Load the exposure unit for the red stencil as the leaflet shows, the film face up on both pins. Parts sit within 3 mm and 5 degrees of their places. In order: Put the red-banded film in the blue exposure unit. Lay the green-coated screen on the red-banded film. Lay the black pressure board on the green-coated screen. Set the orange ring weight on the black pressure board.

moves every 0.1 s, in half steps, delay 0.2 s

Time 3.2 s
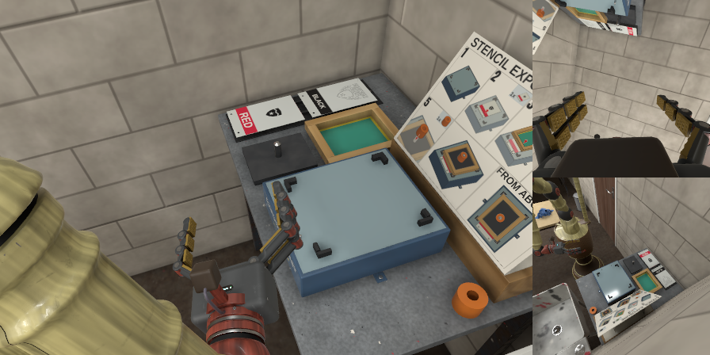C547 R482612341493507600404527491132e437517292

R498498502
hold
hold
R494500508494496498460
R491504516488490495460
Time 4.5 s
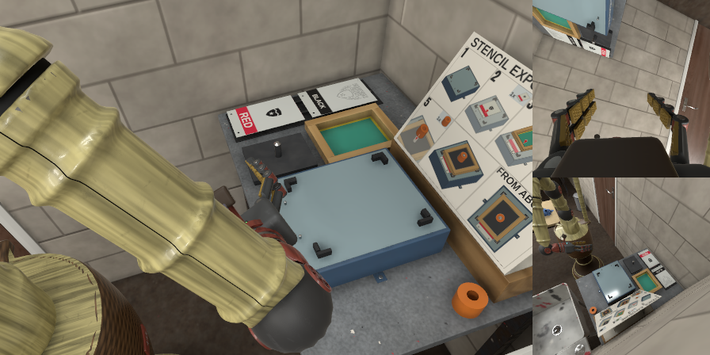C547 R478619355464542583419531449099e433511307

R477526563464454470460
R479526563468452470460
R478526565470452468460
R478528567472452468461
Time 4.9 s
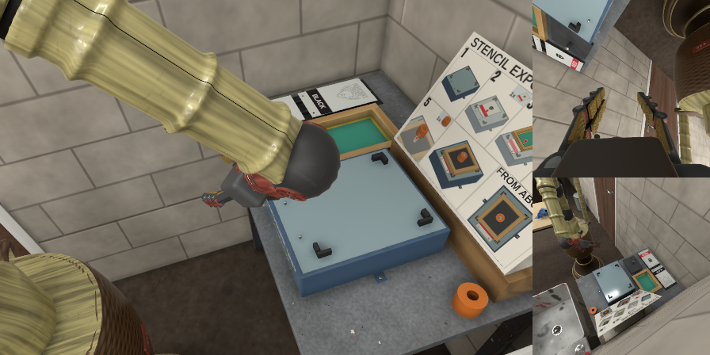C547 R473626369452571551449525418062e427508321

R478526569474450467500
R478528569476450467500
R478528573480450467500
R478530575482448467500
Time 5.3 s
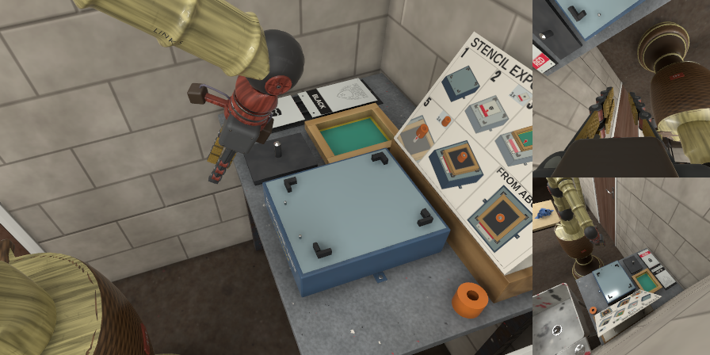C547 R469633384458589516488512401026e422508334

R478530577484446467500
R478532579484446467500
R475534583486446467500
R475534587488446467500
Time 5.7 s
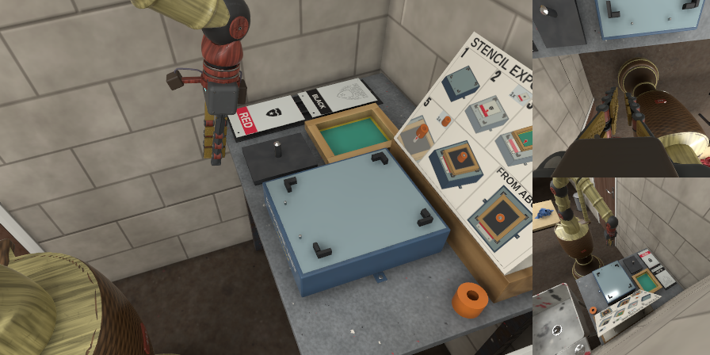C547 R465640400480597488528494404014e417510348

R475536589488446467500
R475536591490444467500
R473538597490444467500
R473538599490444465500
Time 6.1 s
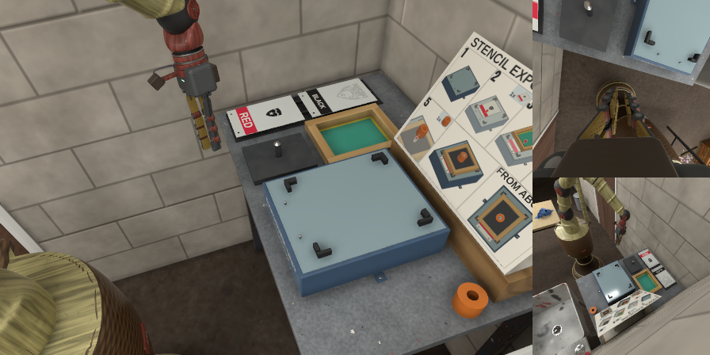C547 R460647417508597476557476421014e411515364

R472542603490446465500
R472542607490446465500
R472542609490446463500
R472542609492448462500
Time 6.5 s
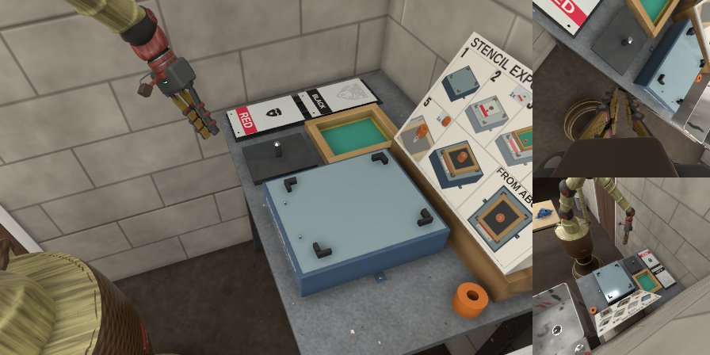C547 R455655439541589478575454453014e402525381

R470542609494450462500
R470542607496452462500
R475538601498458462500
R479536589500462464500
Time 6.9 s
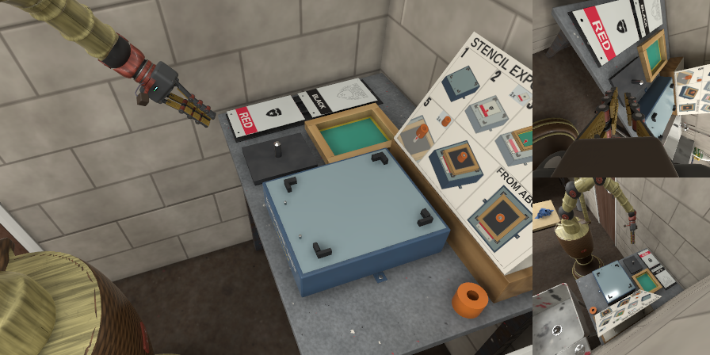C547 R447666467571570496570429491014e391540398

R488536575502468468500
R497540562503476474500
R514546541503484482500
R527552525503490490500
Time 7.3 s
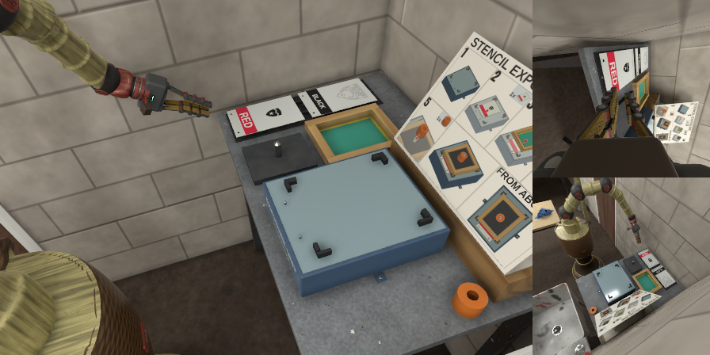C547 R442674486584552515552415508014e383558409

R535552514
R538550506500498498500
R532538500
R524526497
